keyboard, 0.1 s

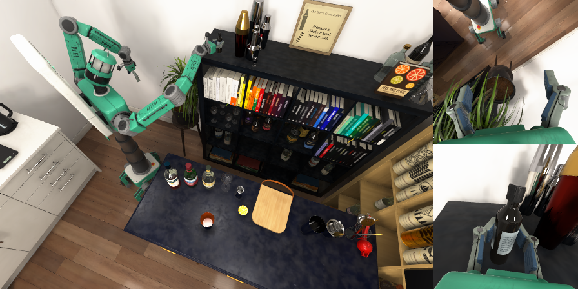R 39 799 1362, 67 8 73, 74 0 -68, 29. L -655 1111 1368, 0 100 0, -71 0 70, 116. Base. Camera 1370, 1 84 55, 100 -2 0

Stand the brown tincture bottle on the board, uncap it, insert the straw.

R> r9 x29
